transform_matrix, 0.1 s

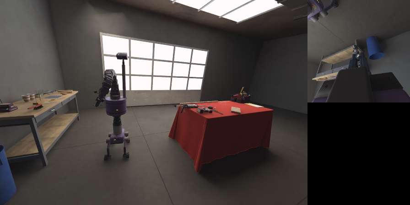R 537 -133 213, -10 -49 -86, 98 -19 0, 11. Base. Camera 1795 298 624, -94 19 -28, 18 98 5
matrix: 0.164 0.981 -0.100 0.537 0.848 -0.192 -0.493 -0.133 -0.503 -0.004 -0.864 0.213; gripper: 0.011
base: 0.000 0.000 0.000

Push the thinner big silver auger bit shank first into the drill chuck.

matrix: 0.164 0.981 -0.101 0.537 0.849 -0.193 -0.491 -0.133 -0.501 -0.005 -0.865 0.213; gripper: 0.000
base: 0.033 0.027 0.088
